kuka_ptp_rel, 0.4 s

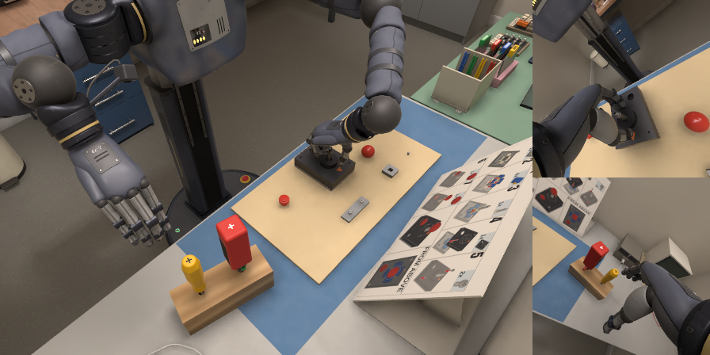R joints 82 95 -65 130 -100 72 -143, 420 -380 1111, 0 0 -100, 100 0 0, 96, tips 15 -12 123, 21 106 124, 4 106 125, -13 107 122, -28 104 102. L joints 81 18 -96 74 117 -97 -116, 461 64 919, -1 2 -100, 99 14 -1, 45, tips 14 -16 124, 24 -76 125, 6 -76 125, -10 -43 56, -22 -41 52. Torso joints 725. Base. Camera 819 -462 1585, -48 42 -77, 70 71 -5

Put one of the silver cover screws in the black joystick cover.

R: PTP_REL {A1 0.00, A2 -0.20, A3 0.02, A4 -0.14, A5 -0.03, A6 0.12, A7 0.01}
L: PTP_REL {A1 3.73, A2 0.64, A3 0.74, A4 1.67, A5 3.17, A6 -2.06, A7 1.97}
L: GRIP(52.7)
L: SET_thumb({thumb_x -0.1, thumb_y -1.7, thumb_z 0.0})
L: SET_ring({ring_x 0.1, ring_y 1.8, ring_z 7.4})
L: SET_little({little_x 0.8, little_y 0.8, little_z 4.7})
